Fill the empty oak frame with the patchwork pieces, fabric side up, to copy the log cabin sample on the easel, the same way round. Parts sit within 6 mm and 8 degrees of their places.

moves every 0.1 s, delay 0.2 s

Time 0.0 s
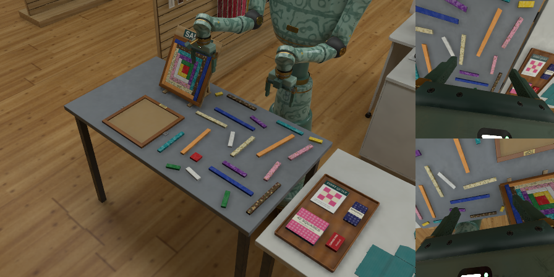C542 R495746651500600499423500564110e554705692 L576753596499600500577500436110e638710634

hold
R496497501499501501500
R489492501499502502500
R476483503497505503500
R462474505495508505500
R453467509495509506500e470490499
R449463514495510507500e467488501
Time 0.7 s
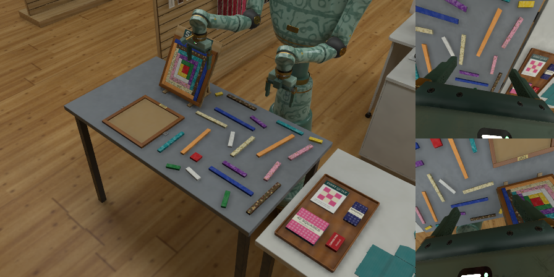C542 R487741652496600496427500568110e551704691 L576753596499600500577500436110e638709634

R449461518494511508500e468487502
R451459521494511508500e469486503
R454459525495511508500e470486505
R455458529496510509500e471485506
R459459530496510509500e473485507
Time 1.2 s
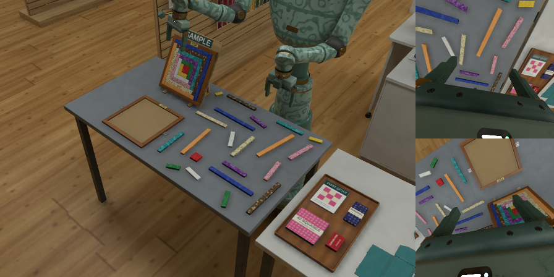C542 R457718663479597487444499583110e530696692 L576753596499600500577500436110e638710634

R464462531497509508500e476485508
R472470526498507506500e481488507
R482479518499505505500e488492505
R492488509499503503500
R498495503
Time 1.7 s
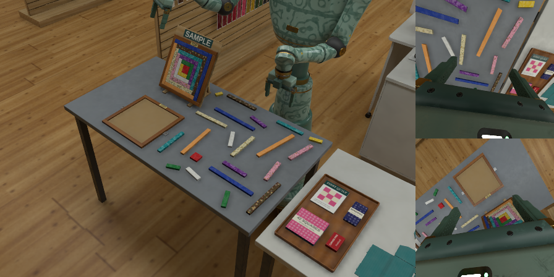C542 R440701676466593486456497590110e519689695 L576753596499600500577500436110e638710634

hold
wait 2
L500499501
L496500501500502501500
L490501502500506503500e502499490
L485502504499509504500e505498483
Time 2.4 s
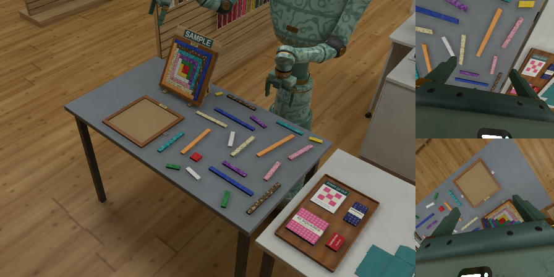C542 R439699678464592486458497591110e518688696 L576753596499600500577501436110e638709634

L482504507500512505500e506496479
L482508508501514506500e507494474
L485514509501515505500e509492469
L493520508502516504500e511490466
L504526505503515502500e514487463
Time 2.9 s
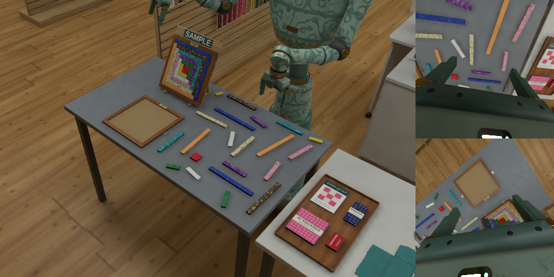C542 R439699678464592486458497591110e518688696 L568755599492600500564505423110e640708625

L516531499503513500500e517484462
L529535490503510499500e519482462
L540537481503506498500e521479463
L549535471502502496500e521477466
L556531462501499496500e522477469
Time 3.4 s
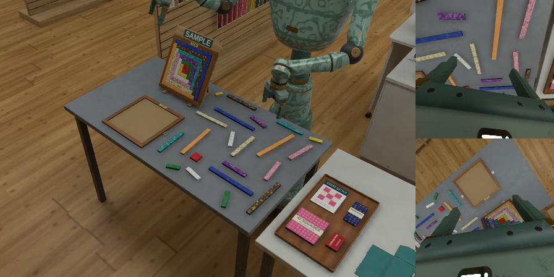C542 R439699678464592486458497591110e518688696 L572771600491599506542509410110e647700605

L560525457500497497500e523476472
L560519455498495497500e522477477
L556513456497494497500e519480481
L549508460496494498500e517483485
L540504467496495499500e514486490
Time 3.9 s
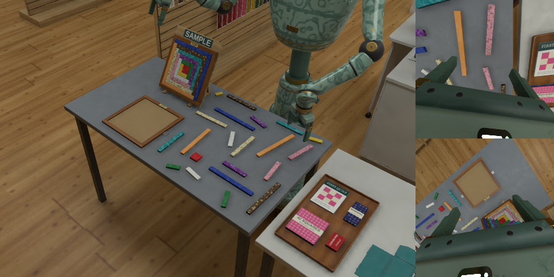C542 R439699678464592486458497591110e518688696 L602787579498600506544506410110e659688589

L530501476497496499500e510489493
L518500486e506494496
L507500494499499500500e502498498
hold
L500499501
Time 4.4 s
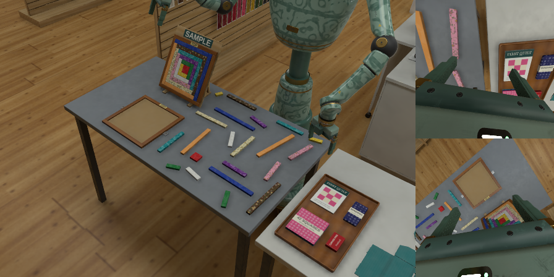C542 R439699678464592486458497591110e518688696 L622790563500600500552500414110e666681584

hold
hold
B500497494
B500491483
B499484471
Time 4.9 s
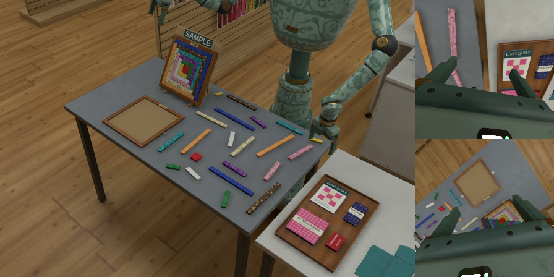C542 R439699678464592486458497591110e518688696 L622789563500600500552500414110e666681584

B498477460
B498471449
B498467440
B497463433
B496459428
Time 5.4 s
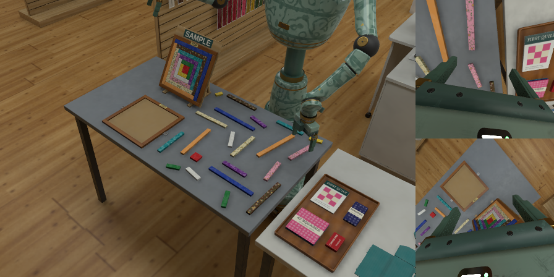C542 R430699713463592492472497596110e511688723 L594789572500600500539500408110e637681587

B496458426
B496458425
B496459426
B496461429
B497464436
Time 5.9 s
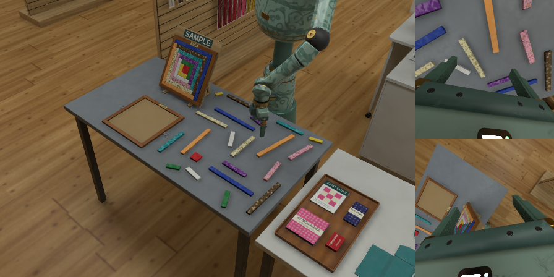C542 R429699781462593502499497600110e509688769 L548789601500600500512500401110e593681603

B498468444
B498474453
B499480464
B500487477
B500494489
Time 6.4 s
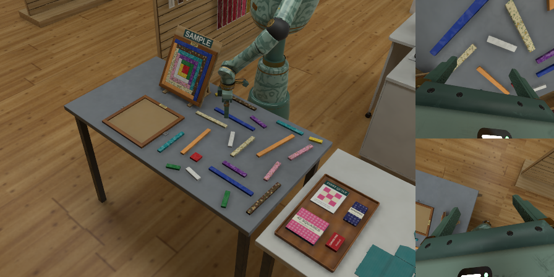C542 R440699830463593510519498598110e515688797 L520789629500600500491500400110e568681619

hold
hold
hold
hold
hold
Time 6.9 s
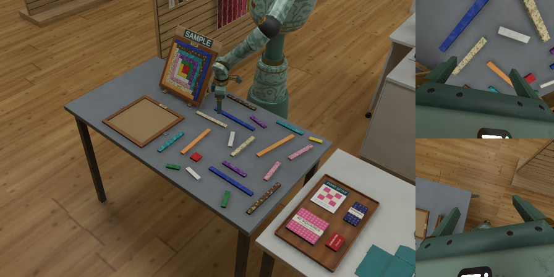C542 R444699839464592512524497597110e517688804 L515790635500600500487500401110e562681624

hold
hold
hold
hold
R500501501
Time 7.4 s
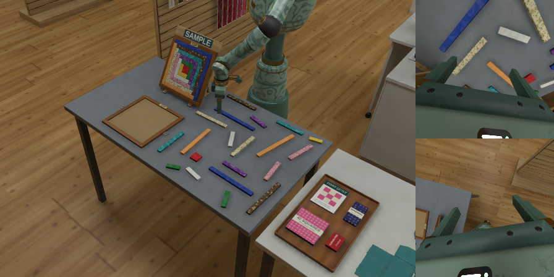C542 R444699839464592511524497597110e517688804 L515789635500600500487500401110e562681624

R500503501e497501492 Le501501497
R501504500e496502488 L500499500
R501505498e496503490 Le501502495
R500506499e497504492 Le501502495
R500508500e497506493 Le502503495
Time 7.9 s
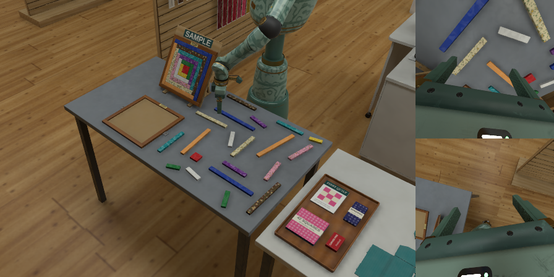C542 R444700839464592511524497597110e516689801 L515789635500600500487500401110e563681623

R501509501e497506494 Le502503494
R501510501e497508494 Le502503493
R500511500e497509494 Le502504493
R500512500e497510494 Le503505493
R500513500e498511494 L500499500e503505492
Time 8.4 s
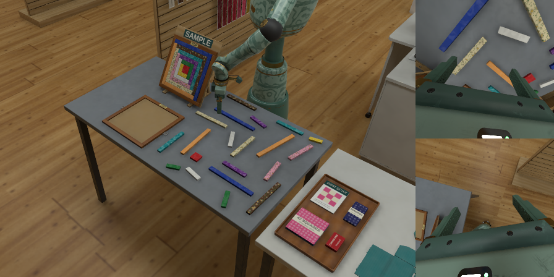C542 R444705839464592511524497597110e514692797 L515789635499600500487500401110e564683620

R501514500e498512494 Le503506492
R501515500e498514494 Le503506492
R501517500e498515495 Le503507492
R500518500e498515495 Le504507492
R500518500e497515495 Le503508492
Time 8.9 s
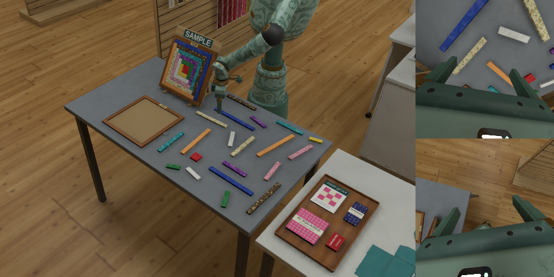C542 R444713839464592511524497597110e513699794 L515789635499600500487500401110e565686615

R500519500e497517495 Le504509492
R501519500e497518496 Le504509492
R501520500e498518496 L500499500e504509493
R500521500e498518496 Le504509493
R500521500e498518495 Le503509494
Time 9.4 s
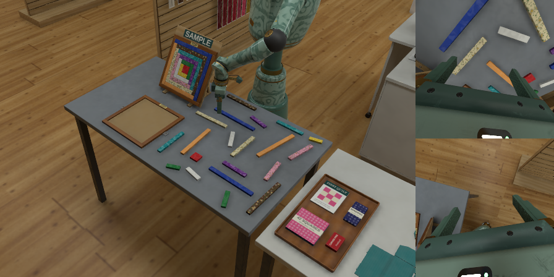C542 R444723839464592511524497597110e512708791 L515789635499600500487500401110e568690611

R501522500e498519495 Le504510494
R501522500e498519496 Le504510494
R500521500e498519497 Le503510494
R500521500e498519497 Le503511495
R501520500e498519497 Le504511495
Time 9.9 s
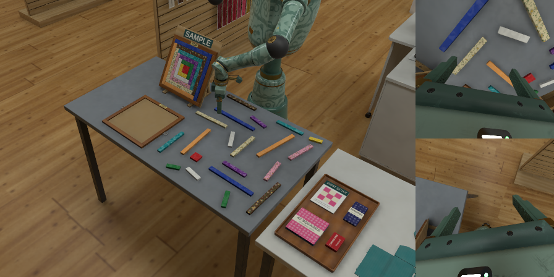C542 R444736839464592511524497597110e511718789 L515789635499600500487500401110e570695607

R501520500e498519497 Le503511495
R500519500e497518497 Le503511495
R500518500e497518497 L500500501e503511496
R500518500e497518498 Le503511496
R501520501e497519497 Le503511496
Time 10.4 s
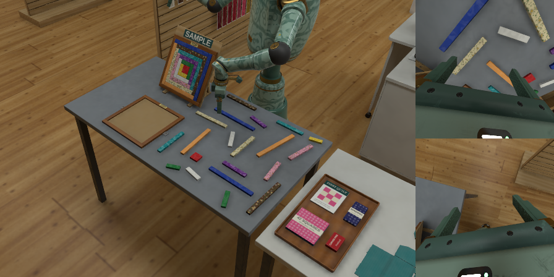C542 R444747839464592511524497597110e510729787 L515789635499600500487500401110e572701604

R501520501e497519497 Le503511496
R500519500e497519497 Le503511496
R500519500e497519497 Le503512496
R500519500e496519497 Le503512496
R500520500e496520497 Le502513496
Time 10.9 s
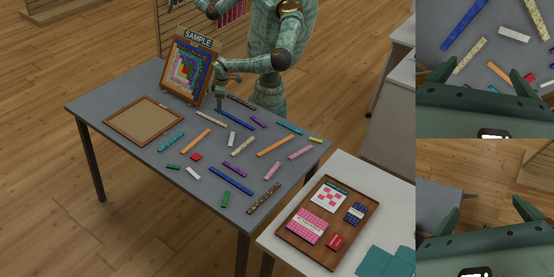C542 R444758839464592512524497597110e508739785 L515789635499600500487500401110e574707602

R501520500e496521497 Le502514497
R501519500e496520497 Le502514497
R500519500e496520497 L500500500e502513497
R500519500e495520497 Le502513497
R500518500e495519497 Le501514497
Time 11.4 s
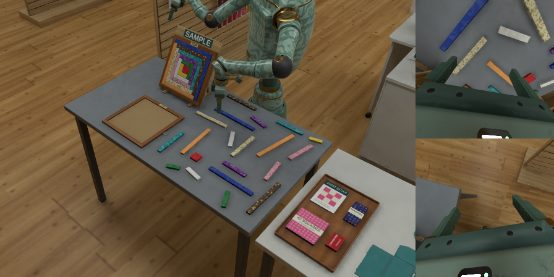C542 R444769839464592512524497597110e506750783 L515789635499600500487500401110e576714600

R501517500e495518497 Le501514497
R501515500e495517497 L500500500e501513498
R500514500e495516498 Le500512498
R500514500e496514498 Le500510498
R501513500e497512497 Le500509499
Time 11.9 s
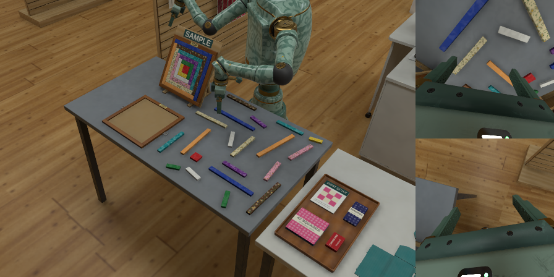C542 R444779839464592512524497597110e504761782 L515789635499600500487500401110e577722598

R501511500e497511498 Le500509499
R500510500e497510498 L500501500e500508499
R500510500e497509498 Le500507499
R500508500e497508498 Le500506499
R501507500e498506498
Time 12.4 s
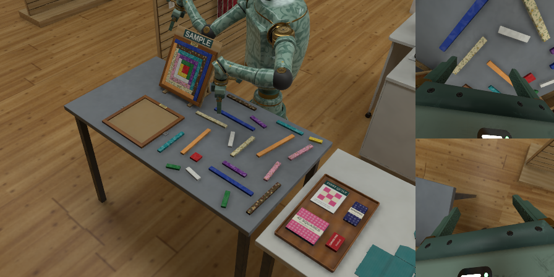C542 R444785839464592512524497597110e502767780 L515789635499600500487500401110e577727598

R501505501e498504498
R501504501e498503499
R501503500e499502499
Re499501499
hold
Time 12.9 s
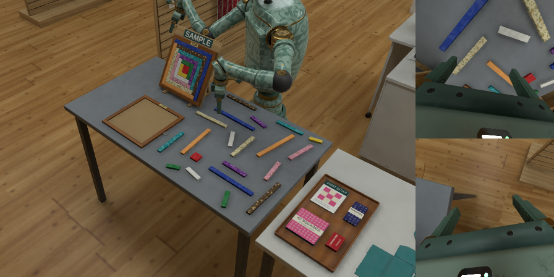C542 R444789839464592512524497597110e500770779 L515789635500600500487500401110e577729597

hold
hold
L506501505500502499500
L513502512500505496500
L522507519498512490500
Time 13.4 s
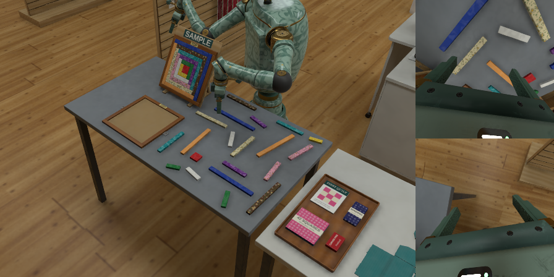C542 R444789839464592512524497597110e500771779 L515789635500600500487500401110e577730597

L529513525496519484460
L531524527493523481460
L528532525491525480460
L522537519490524481466
L515537513490521484500
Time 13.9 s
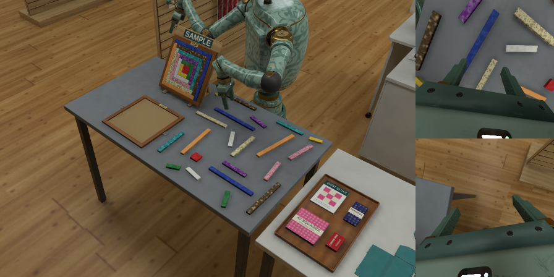C542 R444789839464592512524497597110e500771779 L529798647523597488457499410062e567732599

L508529507493515490500
L503519503496508495500
L501509501
L501502500500501500500
L500500500
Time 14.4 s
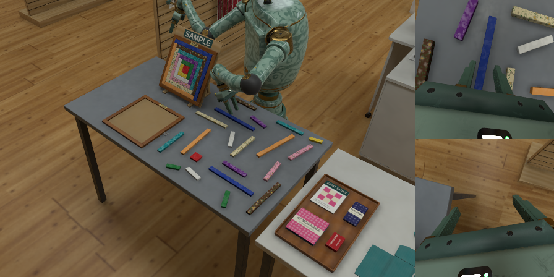C542 R444789839464592512524497597110e500771779 L534813652537587467433500426038e547742609

hold
hold
L501504500
L501510500
L501514500
L501515500
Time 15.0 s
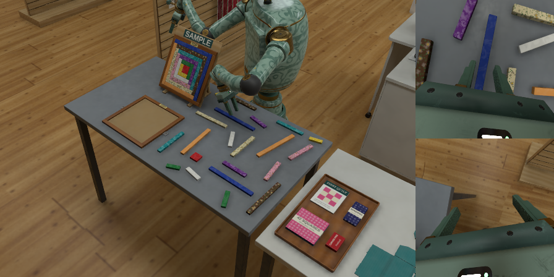C542 R444789839464592512524497597110e500771779 L534815652536587467433500426038e547743610

L501513500
L500510501
L500506501
L500503500
hold
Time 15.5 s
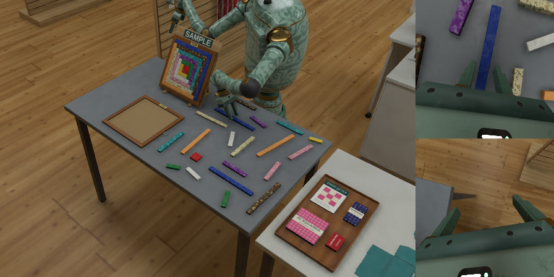C542 R444789839464592512524497597110e500771779 L534822652537587467433500426038e547748611

hold
L501500500500500500474
hold
hold
hold
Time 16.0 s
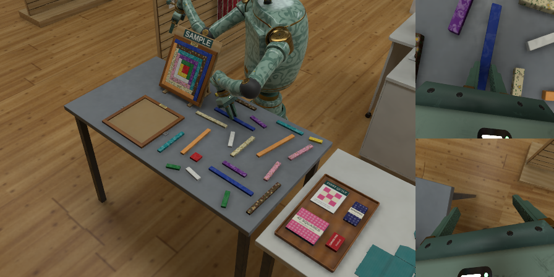C542 R444789839464592512524497597110e500771779 L534822652537587467433500426021e547748611

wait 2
L500492500
L499484499
L491477494500502500500
L482473487500506500500
L467477478500515500500
L454485472500524500500
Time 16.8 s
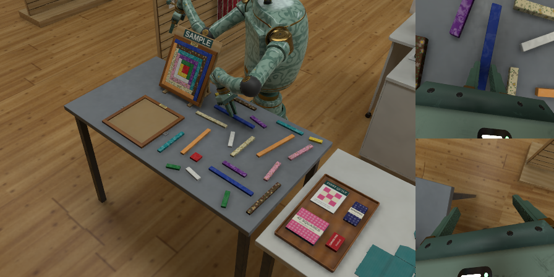C542 R444789839464592512524497597110e500771779 L533816651536587467432500427020e547744610

L447492471500528500500e497505503
L444497473500529501500
L442499476500530502500
L441500480500530502500
L440500484500530501500
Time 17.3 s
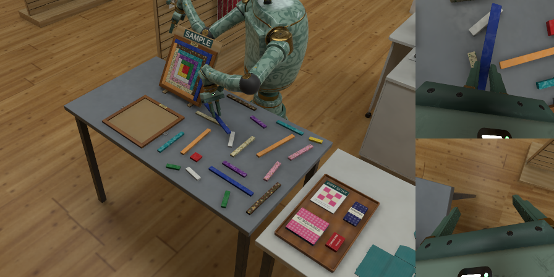C542 R444789839464592512524497597110e500771779 L508809637520588456408501461020e545742611

L438500487500530501500
L438500492500530502500
L438499496500530502500
L437500500500530502500
L438501503501530502500
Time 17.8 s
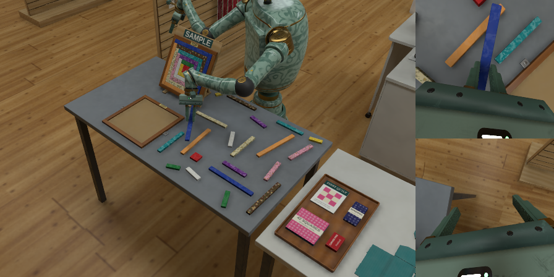C542 R444789839464592512524497597110e500771779 L475809629494588453401501516020e540750617

L443504506501527502500
L450506507500523502500
L465508507500515502500
L481509505
L493506502500502501500
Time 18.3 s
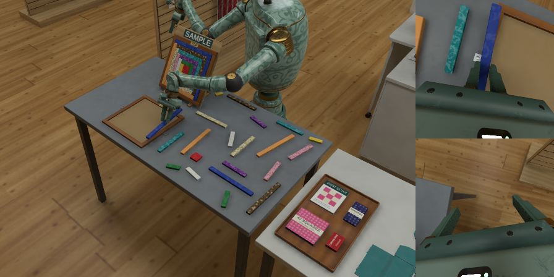C542 R444789839464592512524497597110e500771779 L443811630472589463421500561020e528752631

hold
L500500501
hold
hold
hold
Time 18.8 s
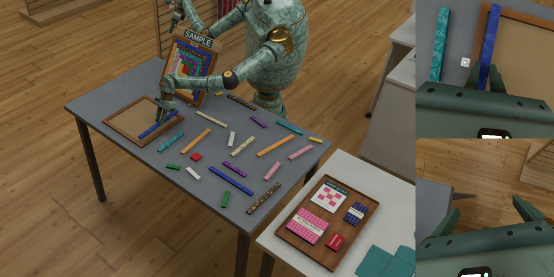C542 R444789839464592512524497597110e500771779 L438813631468588465425499566020e525753635

hold
hold
L501499501
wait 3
L501508499
L501516498
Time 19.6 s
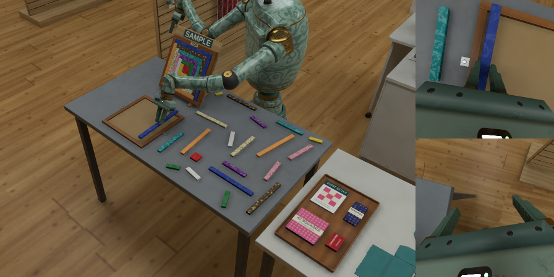C542 R444789839464592512524497597110e500771779 L438813632468588465425499566020e525753635

L500514499
L500507500
L500502499
L498500497
L498501498499500501500
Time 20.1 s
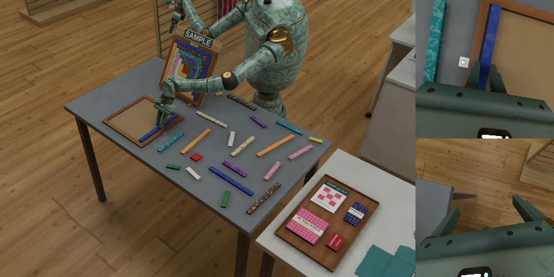C542 R444789839464592512524497597110e500771779 L438819631469588465425499566020e525755637

L500502499498500502500
L502502497498500502500
L505502496
L504501498499500501500
L502500500499500501510
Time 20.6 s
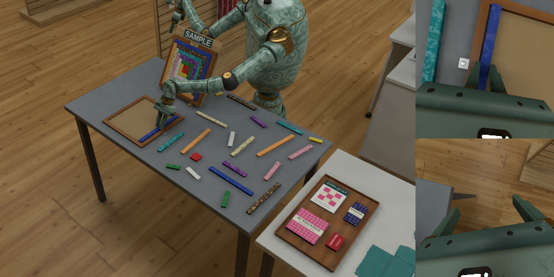C542 R444789839464592512524497597110e500771779 L438820630467587463425499566021e525756637

L501499500500500500509
L501499500
hold
hold
hold
L501492500
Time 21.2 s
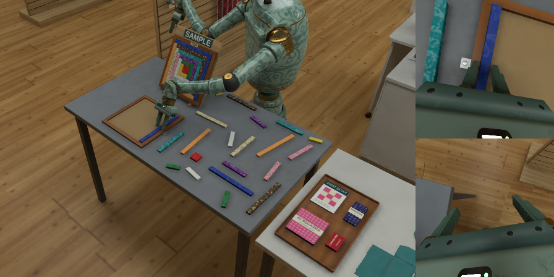C542 R444789839464592512524497597110e500771779 L439820630466587463425499566029e526756636

L503485499500498500500
L512480495501489499500e502489491
L521479491502479498509
L525484489502471498500
L524490490503465498500
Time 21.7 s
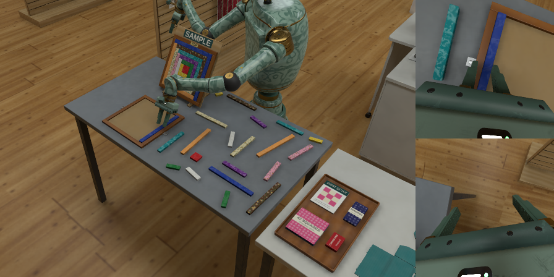C542 R444789839464592512524497597110e500771779 L442814628471587460418499557029e527754633

L523493489504462499500
L523495489504462499500
L524497488504462499500
L524498487504462500500
L523499487504463501500
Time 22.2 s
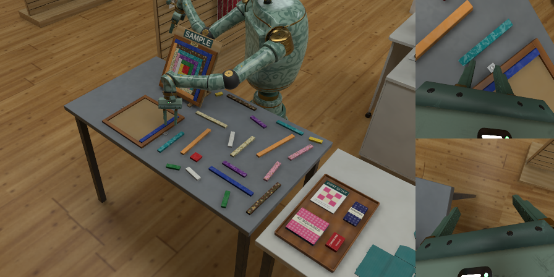C542 R444789839464592512524497597110e500771779 L455809622501591458400498494038e526751634

L523499486503463501500
L522499485503463501500e501492495
L522499485503463502500e504493491
L521499484503462503500
L521500484503463504500
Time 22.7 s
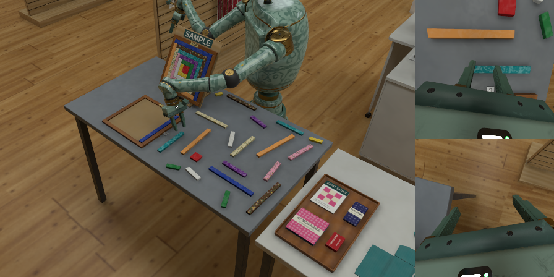C542 R444789839464592512524497597110e500771779 L468809614525594476433499426038e526748631

L520500484502463504500
L520500483501463503500
L519499482500463504500
L518499482500463504500
L518499481500464504500
